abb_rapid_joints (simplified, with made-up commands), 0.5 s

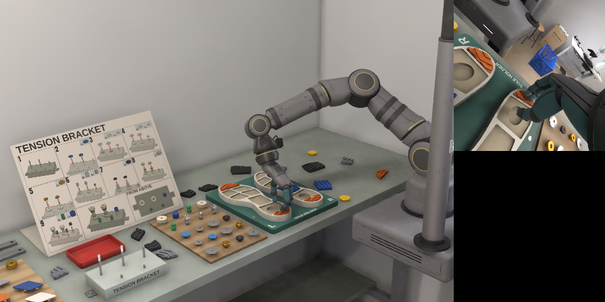R joints -5 52 60 83 -18 81 -113, 318 320 53, 14 0 -99, -99 6 -14, 27, tips 12 20 104, 17 61 106, 3 59 106. Torso joints 511. Base. Camera -846 1410 844, 73 -57 -37, -63 -78 -4
MoveAbsJ [-5.4,51.6,59.7,83.0,-17.6,81.2,-113.2], v10, fine, tool0;
g_MoveTo 27.4;
Set_thumb [12.5,20.2,104.3];
Set_index [17.3,61.1,105.7];
Set_middle [3.4,59.3,105.6];
Set_torso [510.6];
Set_base [0.0,0.0,0.0];

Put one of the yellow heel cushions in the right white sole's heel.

MoveAbsJ [3.9,46.1,62.8,90.9,-13.1,79.7,-112.8], v80, fine, tool0;
g_MoveTo 47.8;
Set_thumb [12.5,9.1,104.2];
Set_index [17.3,69.8,105.3];
Set_middle [3.8,69.7,105.0];
